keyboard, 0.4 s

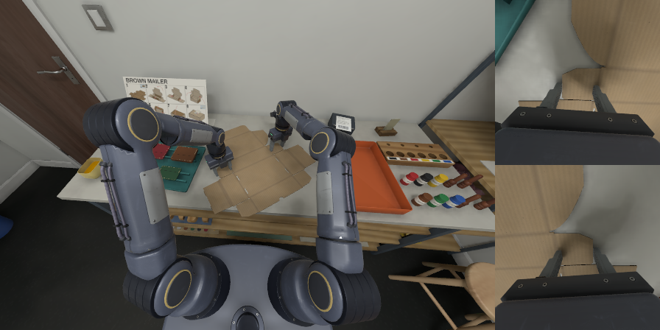R 155 634 609, -5 100 -3, 87 6 50, 61. L -115 634 455, 5 100 3, 87 -6 49, 60. Base. Camera 648, 0 79 61, 100 0 0

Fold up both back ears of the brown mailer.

R> d12 r4 s5 e4 x1 L> d4 r3 w13 e3 x1
